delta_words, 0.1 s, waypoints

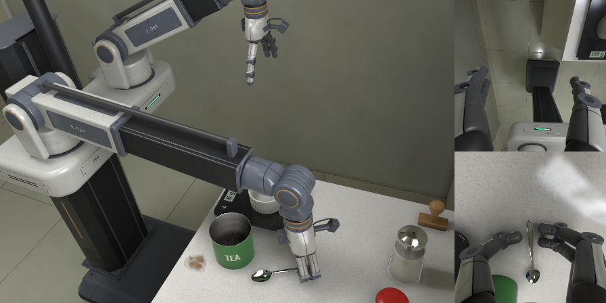R 61 821 542, 4 100 -5, 18 -6 -98, 21, tips 0 -20 130, 12 18 131, -12 18 131. L 17 583 1036, 1 100 0, -44 0 -90, 126, tips 0 75 145, 12 -74 147, -12 -74 147. Camera 827, -9 65 76, 99 13 0

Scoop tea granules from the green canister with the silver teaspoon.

R down 6 tipaway 0 open 1t500499500i500500500m500500500 L left 1 down 1 tipaway 0
